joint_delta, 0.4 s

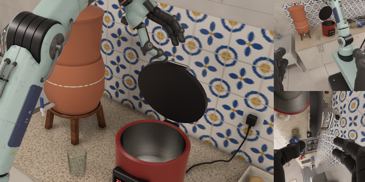R joints 77 9 7 54 -86 108 -17, 11 -872 523, -62 -32 -71, 8 -93 35, 66, tips 0 -45 177, 15 43 178, -15 44 178. L joints -25 1 -17 86 -1 123 -45, 394 96 619, -20 -85 -48, -96 26 -6, 152, tips 0 92 177, 15 -91 178, -15 -91 178. Torso joints 593. Camera -487 -26 901, 51 -71 -48, -79 -61 6

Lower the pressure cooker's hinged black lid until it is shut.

R498515497482495501496501t500500500i500501500m500500500 L500500500500500500501500
